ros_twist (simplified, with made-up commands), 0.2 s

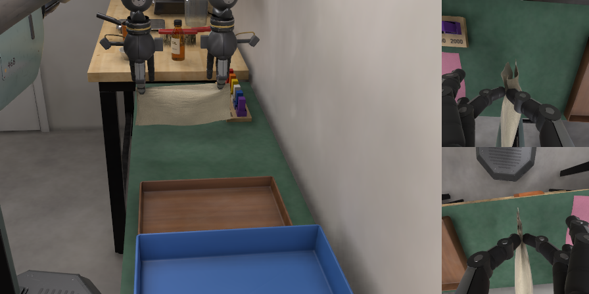R 388 105 181, 0 1 -100, -17 99 1, 1, tips 0 -1 144, 23 78 145, 0 17 146, -23 78 145. L 590 145 186, 1 0 -100, 18 -98 0, 0, tips 0 -4 142, 23 -77 145, 0 -21 145, -23 -78 145. Base. Camera 667 -1041 664, -5 87 -49, 100 8 3

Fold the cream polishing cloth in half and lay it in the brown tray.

right_twist: {linear: {x: 0.000, y: 0.000, z: 0.000}, angular: {x: 0.00, y: 0.00, z: 0.00}}
right_gripper: {position: 0.000}
right_thumb: {thumb_x: 0.000, thumb_y: 0.000, thumb_z: 0.000}
right_index: {index_x: 0.000, index_y: 0.000, index_z: 0.000}
right_middle: {middle_x: 0.000, middle_y: 0.000, middle_z: 0.000}
right_ring: {ring_x: 0.000, ring_y: 0.000, ring_z: 0.000}
left_twist: {linear: {x: 0.000, y: 0.000, z: 0.000}, angular: {x: 0.00, y: 0.00, z: 0.00}}
left_gripper: {position: 0.000}
left_thumb: {thumb_x: 0.000, thumb_y: 0.000, thumb_z: 0.000}
left_index: {index_x: 0.000, index_y: 0.000, index_z: 0.000}
left_middle: {middle_x: 0.000, middle_y: 0.000, middle_z: 0.000}
left_ring: {ring_x: 0.000, ring_y: 0.000, ring_z: 0.000}
cmd_vel: {linear: {x: 0.000, y: 0.000}, angular: {z: 0.00}}
